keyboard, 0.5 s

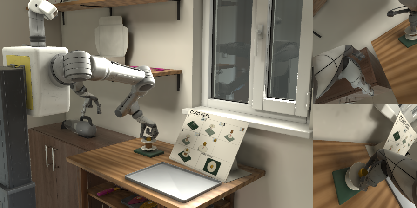R -46 589 1993, -2 100 1, 99 2 -10, 13, tips 16 29 122, 19 68 122, 7 49 68, -12 47 60. L -387 455 2085, -1 100 0, -61 0 -79, 104, tips 9 11 133, 26 -112 135, 7 -113 135, -11 -43 71. Base. Camera 673, 0 19 98, 100 1 0

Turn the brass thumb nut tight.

R> s2 x13 thumb 1 4 -2 index 1 -4 -3
